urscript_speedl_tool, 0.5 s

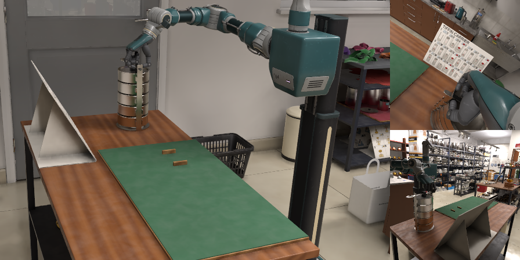R -192 487 1983, 8 99 -15, -89 0 -46, 15, tips 17 26 106, 17 67 108, 7 44 73, -10 39 63, -21 39 56. Base. Camera 737, 2 34 94, 100 -5 0

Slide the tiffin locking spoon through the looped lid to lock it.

speedl(in_tool([0.003, 0.001, -0.063, 0.00, 0.00, 0.00]), a=5)
rq_move(221)
set_thumb([0.000, 0.002, 0.000])
set_index([-0.001, -0.002, 0.000])
set_middle([0.000, 0.000, 0.002])
set_ring([0.000, 0.000, 0.003])
set_little([0.000, 0.000, 0.002])
set_base([0.000, 0.000, 0.000])
